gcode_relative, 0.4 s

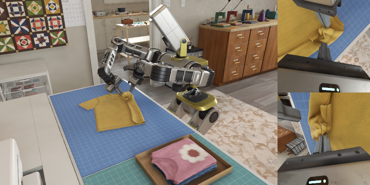R 357 -207 801, -52 -12 -85, 82 19 -53, 4. L 308 -136 838, 18 -40 -90, -84 -54 8, 0. Base. Camera 865 993 1395, -43 -80 -42, -87 49 -3

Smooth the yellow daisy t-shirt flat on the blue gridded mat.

T1 G91 G1 X0.0 Y0.0 Z0.0 A0.0 B0.0 C0.0 S0.0
T2 G91 G1 X-12.2 Y-29.3 Z-14.2 A-2.7 B-4.9 C7.2 S0.0
